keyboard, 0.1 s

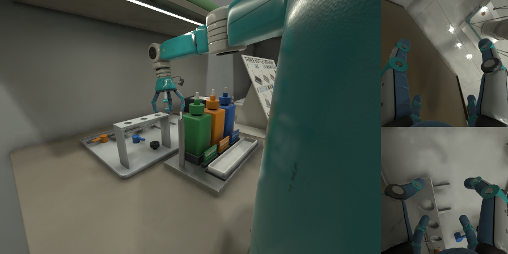R -84 157 610, 14 98 -13, 0 -13 -99, 84, tips 0 -49 123, 49 0 123, 0 48 123, -49 0 123. L -444 -56 -292, 0 100 0, 51 0 86, 126, tips 0 73 123, 73 0 123, 0 -73 123, -73 0 123. Base. Head -60 20. Camera 221, 0 35 94, 100 0 0

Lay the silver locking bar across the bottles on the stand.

L> s1 B -5 -1 1.7
